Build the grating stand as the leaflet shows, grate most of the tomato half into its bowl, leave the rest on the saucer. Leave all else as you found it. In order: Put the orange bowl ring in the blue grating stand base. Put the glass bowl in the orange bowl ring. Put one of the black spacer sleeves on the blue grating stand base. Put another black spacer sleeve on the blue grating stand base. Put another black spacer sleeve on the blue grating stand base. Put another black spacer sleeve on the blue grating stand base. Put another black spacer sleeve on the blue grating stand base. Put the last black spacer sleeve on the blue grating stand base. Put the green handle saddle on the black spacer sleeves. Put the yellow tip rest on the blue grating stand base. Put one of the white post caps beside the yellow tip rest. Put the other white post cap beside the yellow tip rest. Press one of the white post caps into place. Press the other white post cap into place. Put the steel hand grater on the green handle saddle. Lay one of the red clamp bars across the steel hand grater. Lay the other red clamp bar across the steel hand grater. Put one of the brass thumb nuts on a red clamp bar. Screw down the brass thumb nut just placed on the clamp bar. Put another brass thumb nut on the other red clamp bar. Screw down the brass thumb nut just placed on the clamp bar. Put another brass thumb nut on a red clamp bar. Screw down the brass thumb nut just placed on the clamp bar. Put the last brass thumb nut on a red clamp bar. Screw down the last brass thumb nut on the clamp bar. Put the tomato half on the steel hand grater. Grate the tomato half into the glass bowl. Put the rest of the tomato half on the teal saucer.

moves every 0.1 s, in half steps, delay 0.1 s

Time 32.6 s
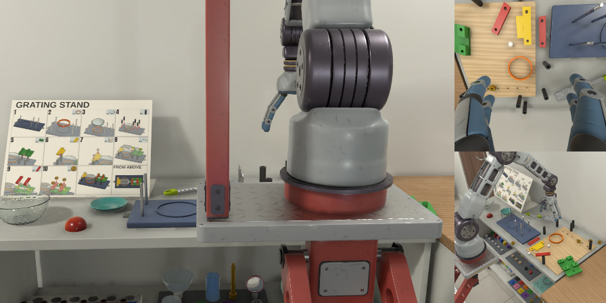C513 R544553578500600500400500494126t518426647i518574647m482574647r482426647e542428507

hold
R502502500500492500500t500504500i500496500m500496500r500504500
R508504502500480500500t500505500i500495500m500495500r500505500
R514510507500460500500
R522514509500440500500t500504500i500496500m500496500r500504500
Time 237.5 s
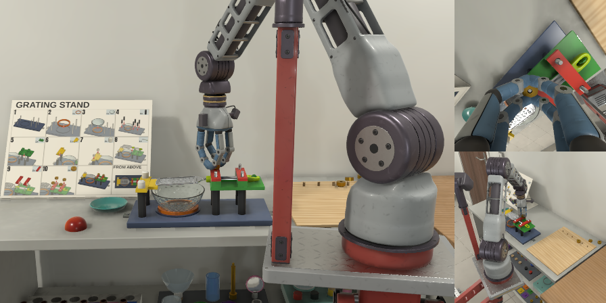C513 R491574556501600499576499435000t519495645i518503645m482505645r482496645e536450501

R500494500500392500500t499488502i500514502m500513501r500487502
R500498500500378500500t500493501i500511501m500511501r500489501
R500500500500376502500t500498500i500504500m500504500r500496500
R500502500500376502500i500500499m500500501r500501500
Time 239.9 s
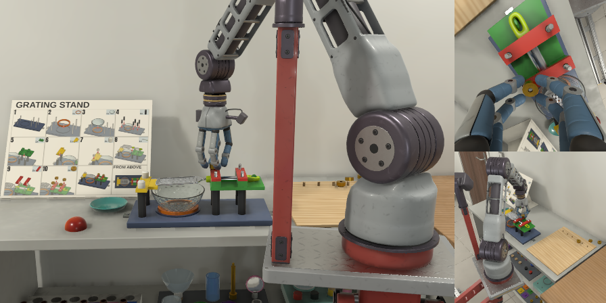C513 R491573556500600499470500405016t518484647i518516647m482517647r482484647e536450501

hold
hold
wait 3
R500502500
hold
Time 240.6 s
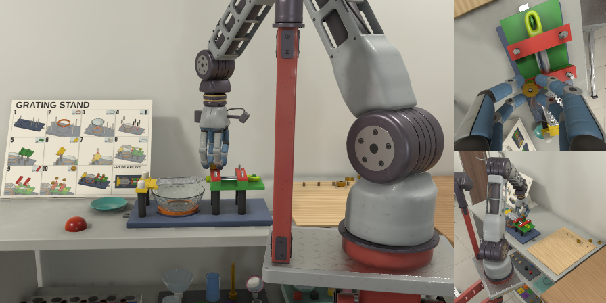C513 R491573556500600499477500403016t518484647i518516647m482517647r482484647e536450501

hold
hold
Rt500502500i500498500m500498500r500502500
R500500500500502500500t500505500i500495500m500495500r500505500
Ri500495500m500495500
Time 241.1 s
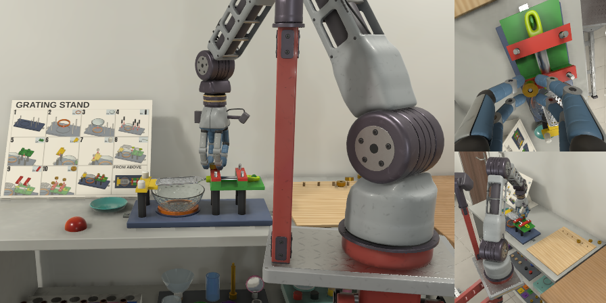C513 R491574556500600499476500403013t518486647i518515647m482515647r482485647e536450501

R500500500500502500500t500505500i500495500m500495500r500505500
R500500500500504500500t500505500i500495500m500495500r500505500
R500500500500512500500t500505500i500495500m500495500r500505500
R500500500500550500500t500500499i500494500m500494500r500505500
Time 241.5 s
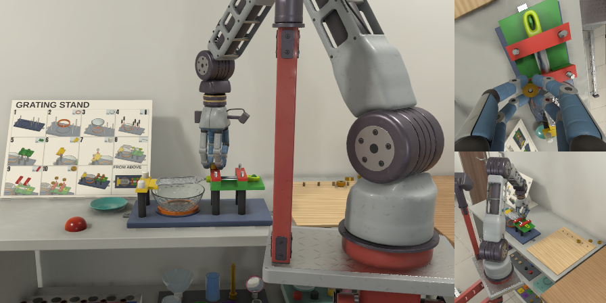C513 R491574556500600499474500403004t518490647i518510647m482510647r482490647e536450501

R500500500500592500500t500502499i500498499m500498499r500501499
R500500500500618500500t500511494i500485492m500485492r500514492
R500500500500622500500t500521489i500473483m500472483r500527483
R500500500500624500500t500526484i500466475m500465475r500534476
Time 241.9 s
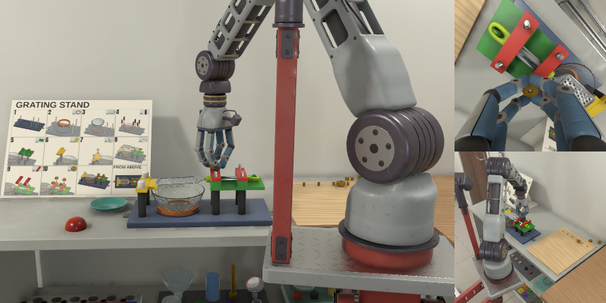C513 R491574556500600500422500438000t518494645i518504645m482507646r482494645e536450501

R500498500500624500500t500522487i500470479m500466477r500533478
R500498500500624500500r500529480
R500498500500624500500i500471480
R500498500500624500500
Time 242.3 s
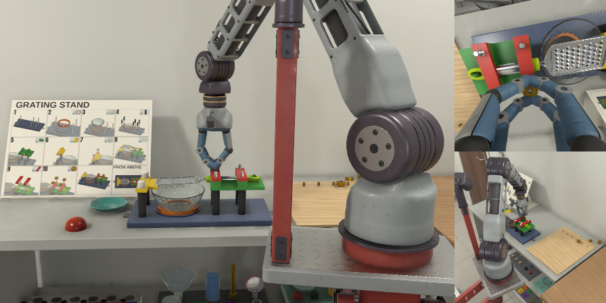C513 R491574556500600500402500518000t520495645i518501643m482505645r482498643e536450501

R500498500500624500500t499523486
R502498500500624500500
R502498500500624500500
R500498500500624500500
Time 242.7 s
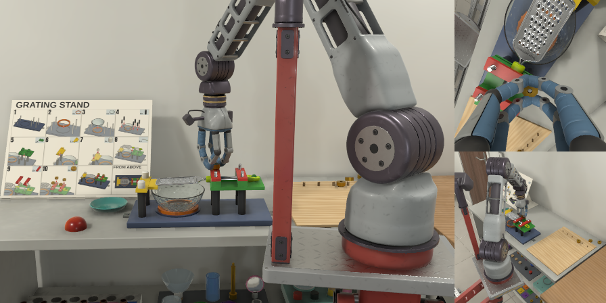C513 R491574556501600500450500587000t520495645i518501643m482505645r482498643e536450501

R500498500500624500500
R500498498500624500500
R500498498500624500500
R500498500500624500500t499519490i500478487m500474484r500522487
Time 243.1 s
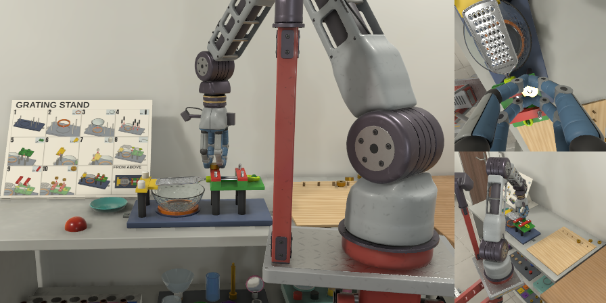C513 R491574556501600500533500594000t520495646i518501643m482505645r482498643e536450501

R500498500500624500500t499519489i500477486m500472483r500523486
R500498500500624500500t499519489i500479487m500474484r500521487
R500498500500624500500
R500498500500624500500t499522487i500476484m500470480r500524484
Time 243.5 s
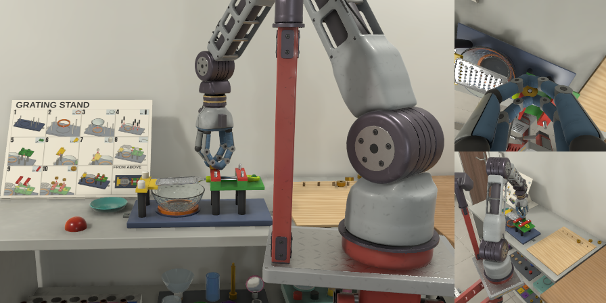C513 R491574556501600500593500537000t520493646i518500643m482506646r482499643e536450501

R500498500500626500500t499525485i500473482m500467478r500527482
R498498500500626500500t499526484i500473480m500465475r500528480
R500502500500618500500i500474481r500526482
R500504500500578500500
